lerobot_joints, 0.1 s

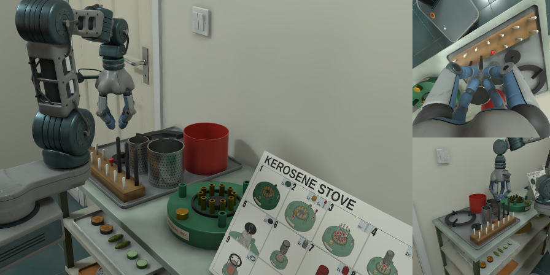R joints 10 -31 -14 126 1 68 15, 457 58 196, -1 -1 -100, 100 8 -1, 21, tips 0 -20 157, 20 0 157, 0 20 157, -20 0 157. Torso joints 577. Camera -439 -1031 752, 70 59 -40, 65 -76 2
{"j1.pos": 10.0, "j2.pos": -30.9, "j3.pos": -14.0, "j4.pos": 126.0, "j5.pos": 0.8, "j6.pos": 68.4, "j7.pos": 15.4, "grip.pos": 13, "thumb_x.pos": 0.0, "thumb_y.pos": -20.5, "thumb_z.pos": 157.2, "index_x.pos": 20.2, "index_y.pos": 0.0, "index_z.pos": 157.0, "middle_x.pos": 0.0, "middle_y.pos": 19.8, "middle_z.pos": 157.2, "ring_x.pos": -20.1, "ring_y.pos": 0.0, "ring_z.pos": 157.2, "t1.pos": 576.9}

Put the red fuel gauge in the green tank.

{"j1.pos": 7.8, "j2.pos": -32.5, "j3.pos": -10.3, "j4.pos": 123.9, "j5.pos": -0.2, "j6.pos": 66.6, "j7.pos": 11.0, "grip.pos": 13, "thumb_x.pos": 0.0, "thumb_y.pos": -20.7, "thumb_z.pos": 157.3, "index_x.pos": 20.5, "index_y.pos": 0.0, "index_z.pos": 157.1, "middle_x.pos": 0.0, "middle_y.pos": 20.2, "middle_z.pos": 157.3, "ring_x.pos": -20.3, "ring_y.pos": 0.0, "ring_z.pos": 157.1, "t1.pos": 576.9}
